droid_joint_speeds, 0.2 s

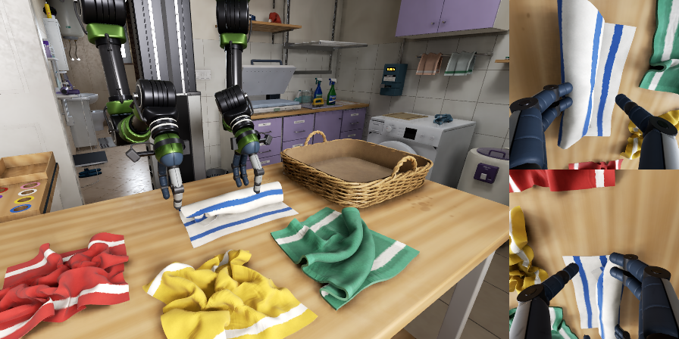R joints -8 4 114 -6 -79 -172, 534 -170 978, 0 0 -100, -100 1 0, 44, tips 0 -31 145, 12 30 147, -12 30 146. L joints -28 5 110 -22 -71 -153, 533 34 964, 14 0 -99, 99 0 14, 62, tips 0 40 145, 12 -39 147, -12 -39 146. Torso joints 699. Base. Camera 1108 -289 1263, -80 47 -36, 51 86 0

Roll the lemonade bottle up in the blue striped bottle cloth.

[0.00, 0.00, 0.00, 0.00, 0.00, 0.00, 0.65, 0.000, 0.000, 0.000, 0.000, 0.000, 0.000, 0.000, 0.000, 0.000, -0.10, -0.18, 0.16, -0.07, -0.01, 0.10, 0.51, 0.000, 0.000, 0.000, 0.000, 0.000, 0.000, 0.000, 0.000, 0.000, 0.000, 0.000, 0.000, 0.00]
